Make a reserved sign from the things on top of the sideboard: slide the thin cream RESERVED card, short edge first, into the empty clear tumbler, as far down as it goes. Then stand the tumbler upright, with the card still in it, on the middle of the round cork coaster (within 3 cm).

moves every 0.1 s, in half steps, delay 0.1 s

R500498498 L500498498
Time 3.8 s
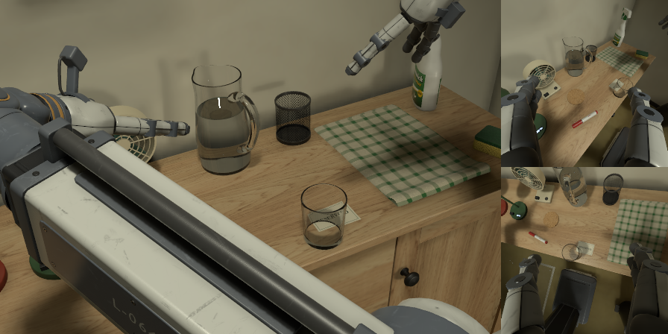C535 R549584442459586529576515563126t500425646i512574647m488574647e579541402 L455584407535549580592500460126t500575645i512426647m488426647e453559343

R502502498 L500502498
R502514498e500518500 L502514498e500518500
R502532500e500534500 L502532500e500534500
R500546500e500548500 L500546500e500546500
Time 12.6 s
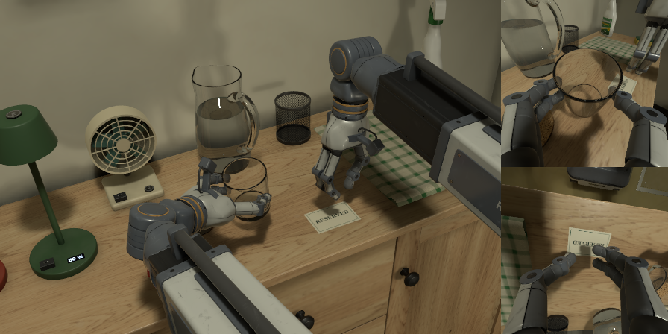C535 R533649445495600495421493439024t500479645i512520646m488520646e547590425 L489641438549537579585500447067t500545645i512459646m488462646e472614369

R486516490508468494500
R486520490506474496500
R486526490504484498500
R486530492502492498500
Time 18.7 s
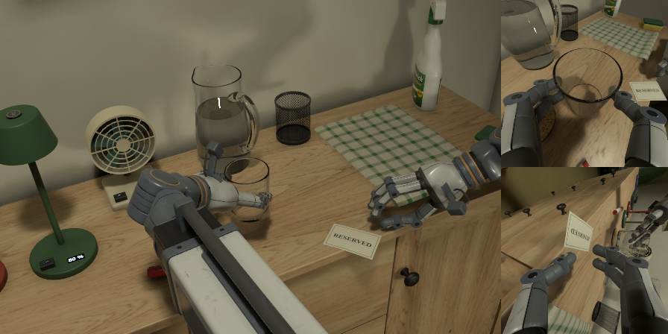C535 R553656432412547498453412499024t500479646i512520646m488520647e604620409 L489640439545554572585499448067t500545645i512459646m488462646e474606373

R520522464500500536500
R508526464498500536500
R502528472498500534500
R498524478500500526500
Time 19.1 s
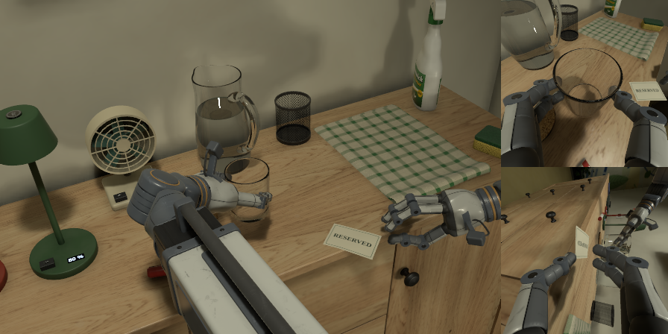C535 R555660425403522498478402500024t500479646i512520646m488520647e610636404 L489640439545554572585499448067t500545645i512459646m488462646e474606373

R498516484500498518500
R498506490
R500500496500500502500
R500498498500500500500
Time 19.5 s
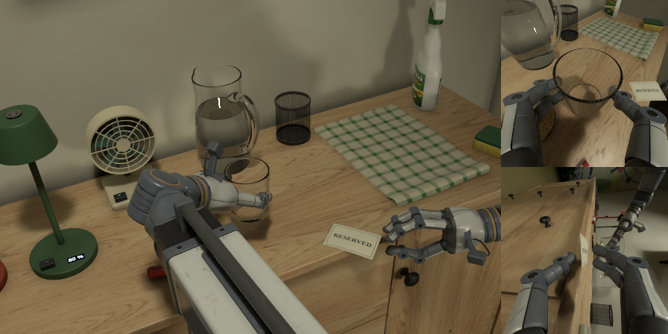C535 R555663423401514498486401499024t500479646i512520646m488520647e611641403 L489640439545554572585500448067t500545645i512459646m488462646e474606373

hold
R498500498
R490504498
R478508498
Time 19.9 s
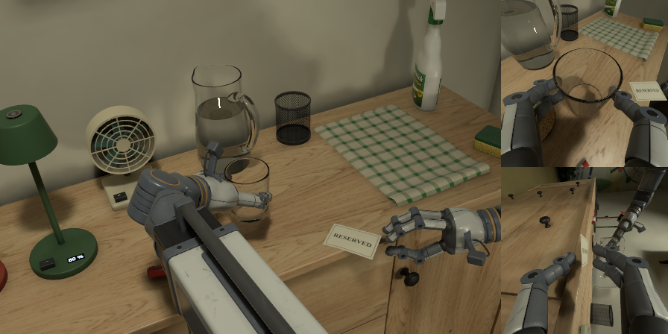C535 R554663423401514498486401500024t500479646i512520646m488520647e610642403 L489640439544554572585500448067t500545645i512459646m488462646e474606373

R470508498
R466504496
R472496498
R480492498
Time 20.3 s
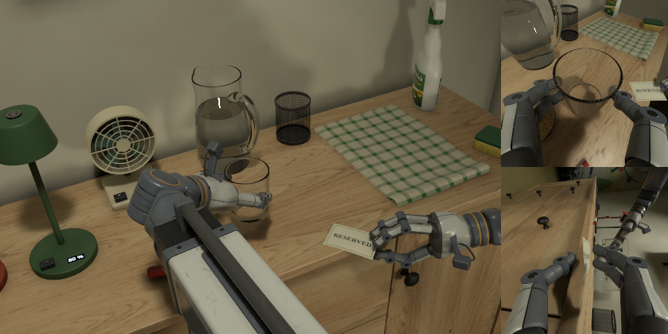C535 R548664423401514498486401500024t500479646i512520646m488520647e605643403 L489640439544554572585500448067t500545645i512459646m488462646e474606373

R490494498
hold
hold
Rt500505500i500496500m500496500
Rt500506500i500495500m500495500
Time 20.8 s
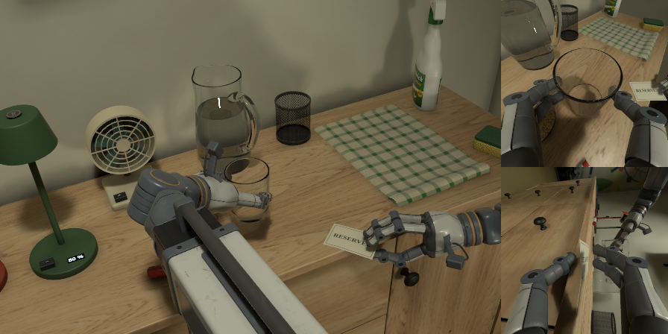C535 R546664423401514498486401500024t500479646i512520646m488519647e604643403 L489640439545554572585500448067t500545645i512459646m488462646e474606373

Rt500506500m500495500
Rt500506500i500495500m500495500
Rt500506500i500495500m500495500
Rt500506500i500495500m500495500
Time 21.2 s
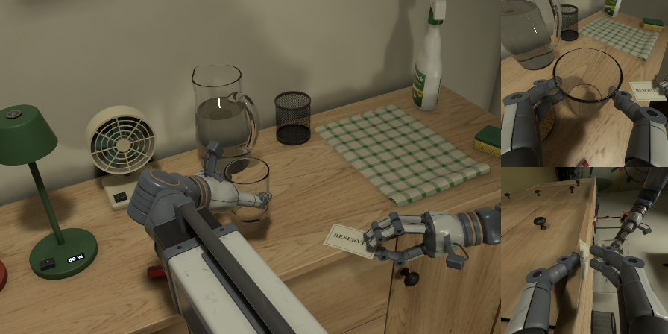C535 R546664423401514498486401500010t500487646i512514647m488514647e604643403 L489640439545554572585500448067t500545645i512459646m488462646e474606373

Rt500506500i500495500m500495500
Rt500506500i500495500m500495500
Rt500506500i500495500m500495500
Rt500506500i500495500m500495500
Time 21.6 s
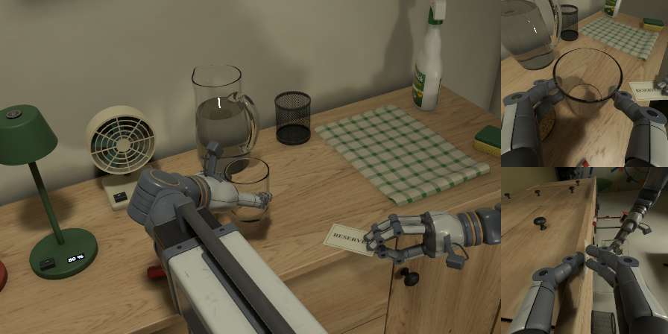C535 R546664423401514498486401500000t500494646i512509647m488508647e604643403 L489640439545554572585500448067t500545645i512459646m488462646e474606373

Ri500495500m500494500
Ri500494500m500493499
Ri500493499
Rt500505497i500497498m500496498
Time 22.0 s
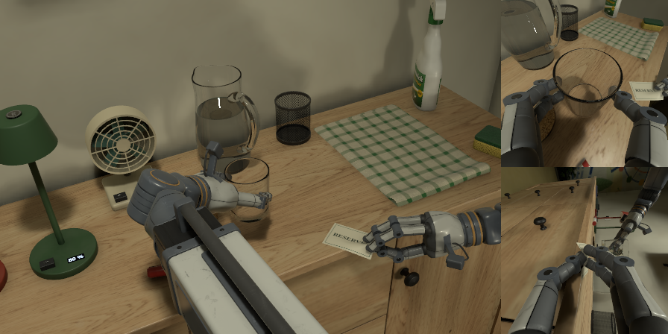C535 R546664423401514498486401500000t500495648i512506648m488506648e604643403 L489640439545554572585500448067t500545645i512459646m488462646e474606373

R500496500i500497498
R500488500m500496498
R500478502498502498500t500505498
R500462508494504496500
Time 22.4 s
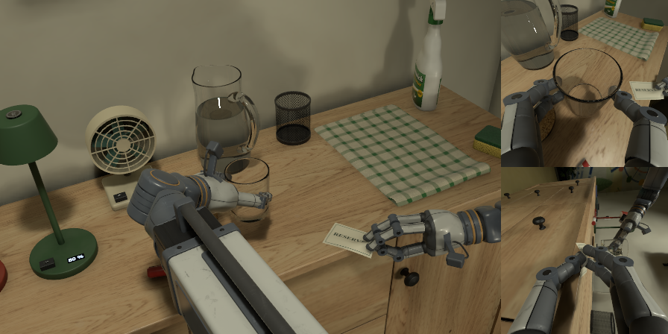C535 R546662423401515498485401500000t500495647i512506647m488506648e604641403 L489640439545554572585500448067t500545645i512459646m488462646e474606373

R496450516492506492500
R484440532488510490500
R472438548484514486500
R464436560480516484500
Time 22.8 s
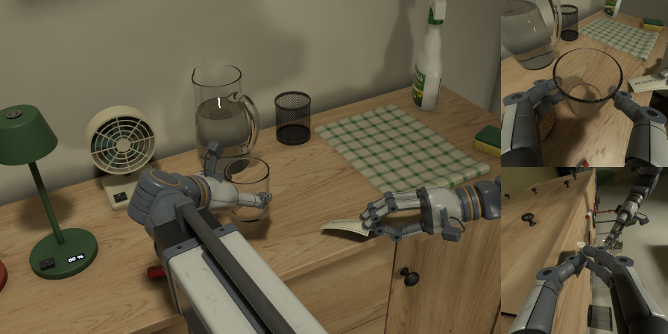C535 R543651430403522503478403510000t500495647i512506648m488506648e601628405 L489640439544554572585500448067t500545645i512459646m488462646e474606373

R458436564480518482500
R456434558478518482500
R456432546478520482500
R458430528478520482500
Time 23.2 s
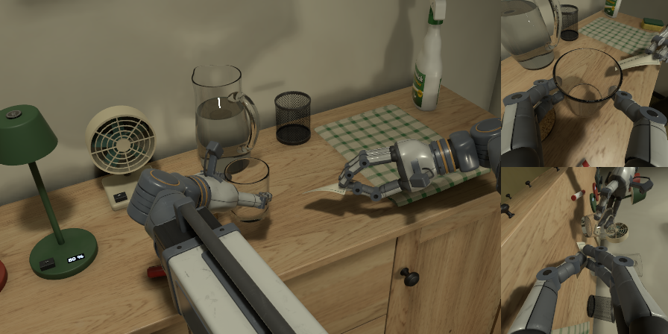C535 R535638443407537510468410528000t500495647i512506648m488506648e592612412 L489640439544554572585500448067t500545645i512459646m488462646e474606373

R456428512476520480500
R456426502476520480500
R456426500476520480500
R458426500476520480500
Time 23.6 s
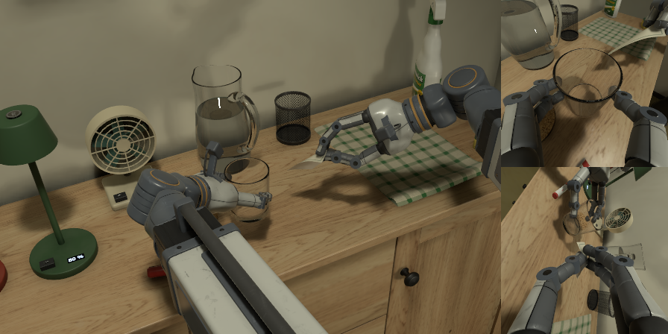C535 R526624445416552515460422548000t500495647i512506648m488505648e581593411 L489640439544554572585500448067t500545645i512459646m488462646e474606373

R458426500476520482500
R456426500476520482500
R454430500476518480500
R450440498476518480500
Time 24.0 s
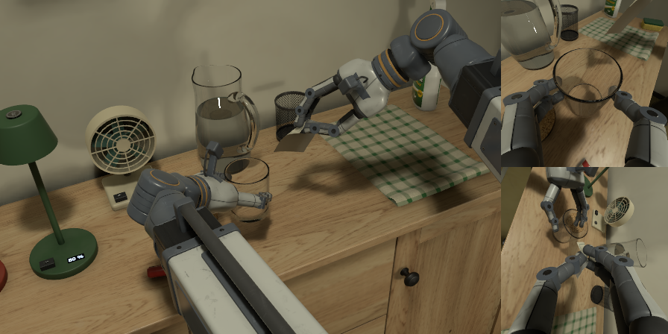C535 R517610445427566516458438566000t500495647i512506648m488505648e568575413 L489640439545554572585500448067t500545645i512459646m488462646e474606373

R446452494476520480500
R438468490476520480500
R432482486476518480500
R430492484476518480500
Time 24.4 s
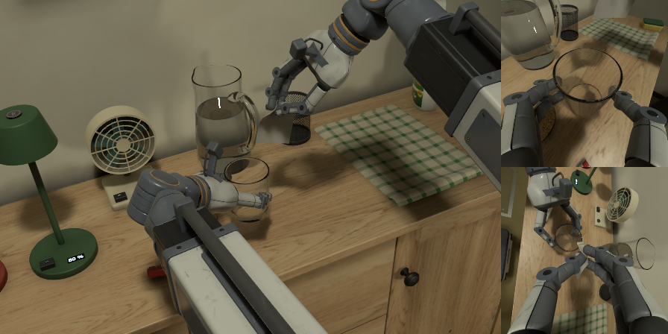C535 R504603444440579512460457581000t500495647i512506648m488505648e551563415 L489640439544554572585500448067t500545645i512459646m488462646e474606373

R434494484478518482500
R446500488482516484500
R460508490486512488500
R478510494492506494500
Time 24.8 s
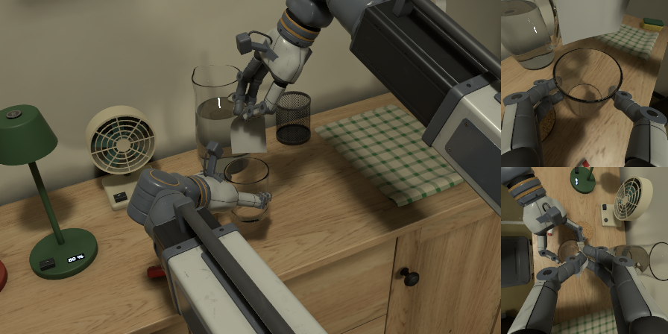C535 R492604442451587507466474590000t500495647i512506648m488505648e535559418 L489640439545554572585499448067t500545645i512459646m488462646e474606373

R492508496
R500504498
R500500498500500500500
R502498498
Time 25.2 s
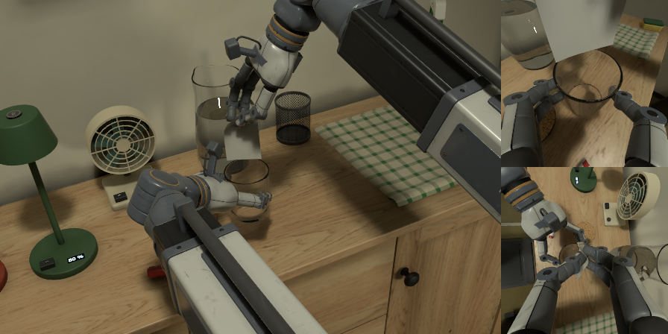C535 R491606442452587506466475591000t500495647i512506648m488505648e534560418 L489640439545554572585499448067t500545645i512459646m488462646e474606373

hold
R502498498
hold
R502500498
R502506498
R504514498
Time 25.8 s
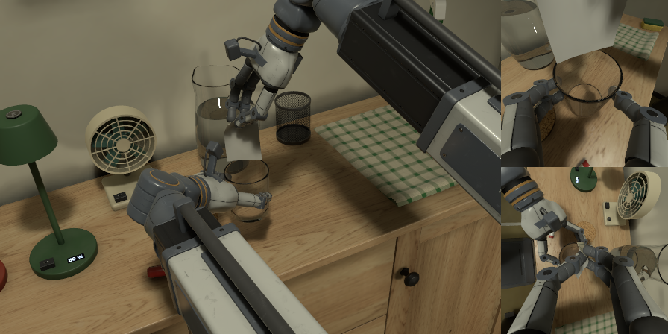C535 R491606441452587506466475591000t500495647i512506648m488505648e534561418 L489640439545554572585499448067t500545645i512459646m488462646e474606373

R504524498
R504532498
R502538498
R502544498
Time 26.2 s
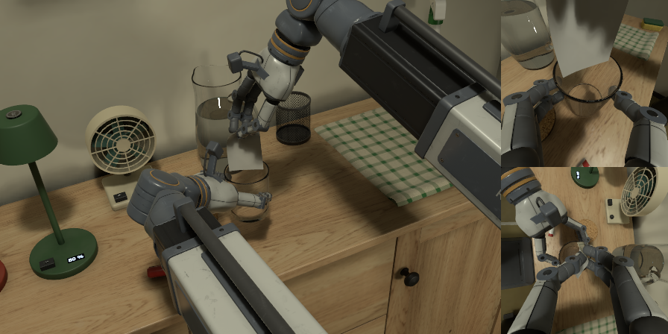C535 R492613441452587506466475591000t500495647i512506648m488505648e535566417 L489640439545554572585499448067t500545645i512459646m488462646e474606373

R502546498
R502546498
R502546498
R502544498
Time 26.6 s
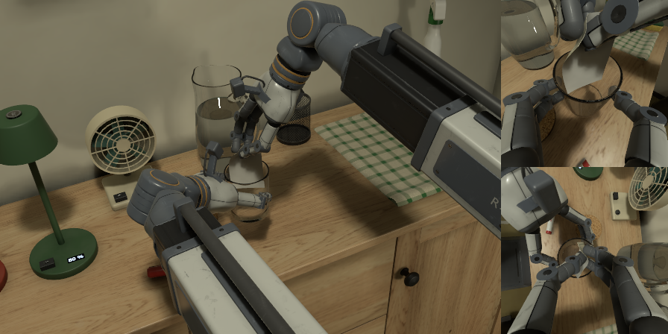C535 R492624441452587506466475591000t500495647i512506648m488505648e535575417 L489640439545554572585499448067t500545645i512459646m488462646e474606373

R500536498
R500526498
R500516498
R502508498t500503498i500498499m500497499
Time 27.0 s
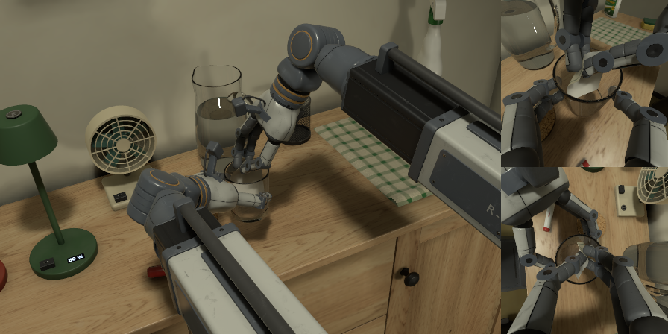C535 R492630441452587506466475591000t500495647i512506648m488505648e535580417 L489640439545554572585499448067t500545645i512459646m488462646e474606373

R502502498t500498499i500502499m500502499
Rt500492499i500506499m500507499
Rt500490499i500508499m500509499
Ri500507500
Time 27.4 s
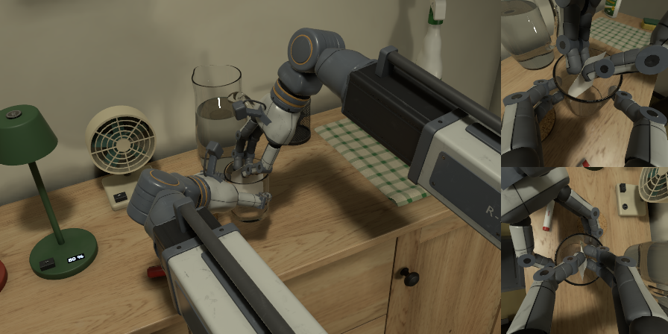C535 R492631441452587506466475591004t500489646i512510646m488510647e535581417 L489640439545554572585499448067t500545645i512459646m488462646e474606373

hold
hold
hold
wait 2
R502486498
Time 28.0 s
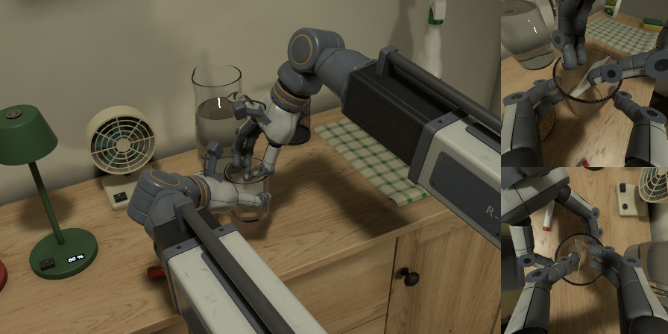C535 R492631441452587506466475591012t500485645i512514647m488514647e535581417 L489640439545554572585499448067t500545645i512459646m488462646e474606373

R504472498
R512458500502498500500 L498496498
R522450502504494498500t500496500i500504500m500504500 L494496498
R542456506510488498500t500487500i500513500m500513500 L480498502
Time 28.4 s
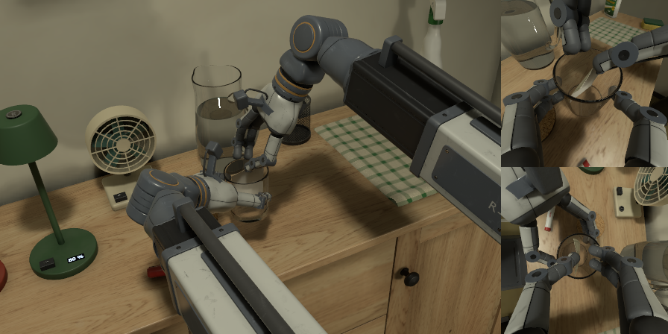C535 R494624442452588506465474590014t500484645i512515647m488515646e537575417 L488640439545554572585499448067t500545645i512459646m488462646e473606373

R558468510516482498500t500480500i500520500m500520500 L464498504500498500500
R572476514520476496500t500480500i500520500m500520500 L448500508500496500500
R576478516524474494500 L436500508500496500500
R578478516524474494500 L430502510500496500500
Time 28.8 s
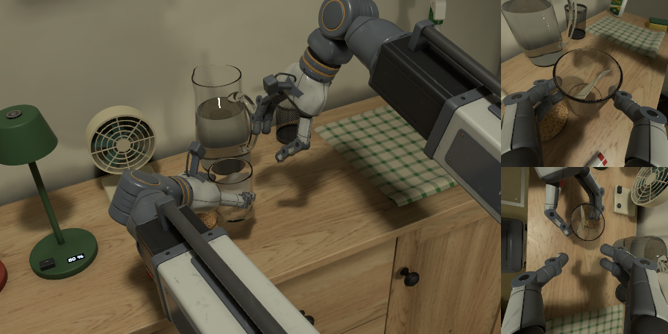C535 R508618445453588511450464579055t500463646i512535647m488535647e548571416 L478641440543554572586499449067t500545645i512459646m488462646e465607375

R578480514524474496500 L430502510500496500500
R578480516522474496500 L436502508500496500500
R574482514522476494500 L444506506500496500500
R560486510518482496500 L462512504
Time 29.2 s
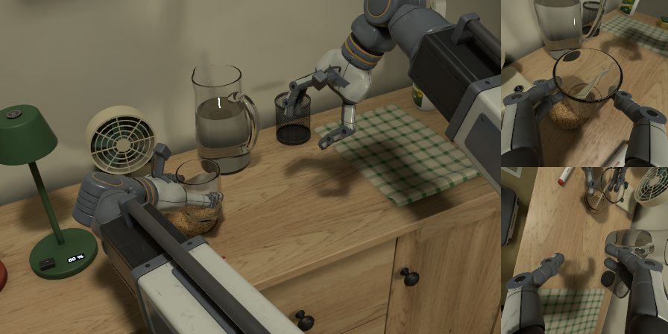C535 R524614448453587516436454561060t500461646i512538647m488538646e561568415 L465643443541554573587499451067t500545645i512459646m488462646e454608378

R542490506512488498500 L480518502
R522492504506494498500 L492516500500498502500
L498510498
hold
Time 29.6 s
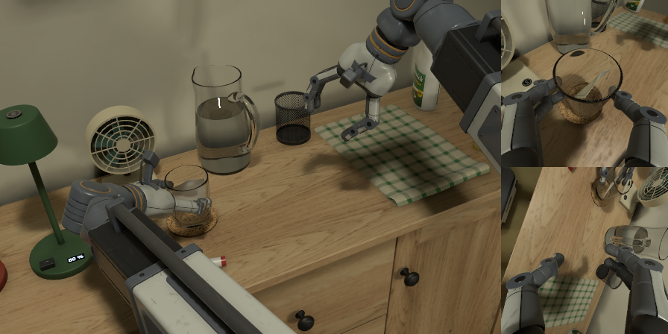C535 R529613449453587519432452555060t500461646i512538647m488538646e565568415 L462646443540554574588499452067t500545645i512459646m488462646e452611378

L500498498
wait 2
L502496498
L502498502
L500502506
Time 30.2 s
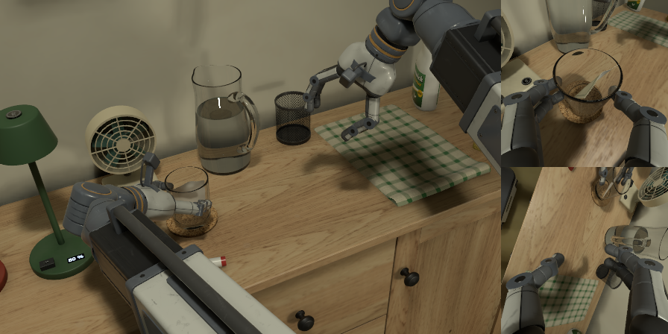C535 R529613449454587519432452555060t500461646i512538647m488538646e565568415 L462647443540554574588500452067t500545645i512459646m488462646e452611378

L498504506
L498506504
L500506502
L502506500
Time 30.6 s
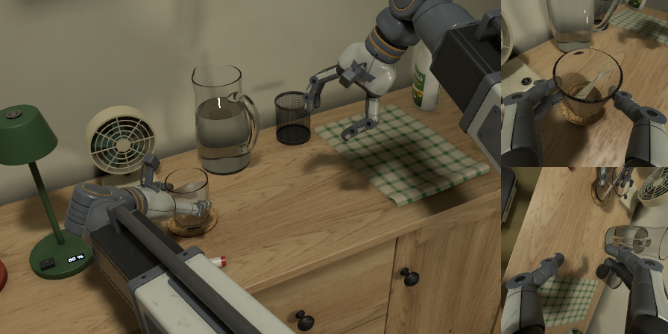C535 R529613449454587519432452555060t500461646i512538647m488538646e565568415 L461649445540554574588500452067t500545645i512459646m488462646e452613380

L500496498
hold
L502496500
hold
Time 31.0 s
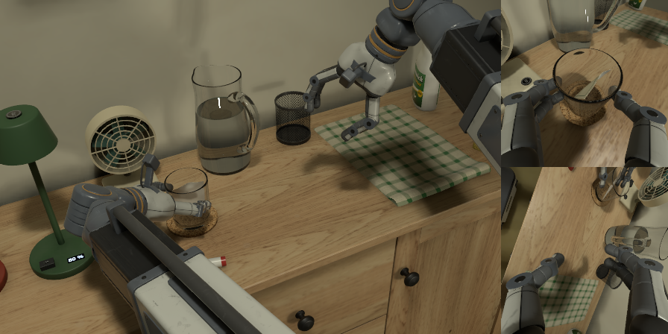C535 R529613449454587519432452555060t500461646i512538647m488538646e565568415 L461648445540554574588500452067t500545645i512459646m488462646e452613380

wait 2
Lt500486499i500513499m500509499
Lt500495500i500504500m500503500
Lt500501500i500499500m500499500
Lt500502500i500498500m500498500
Lt500503500i500497500m500497500
Lt500504500i500496500m500496500
Lt500508500i500492500m500488500
Lt500505500m500490500
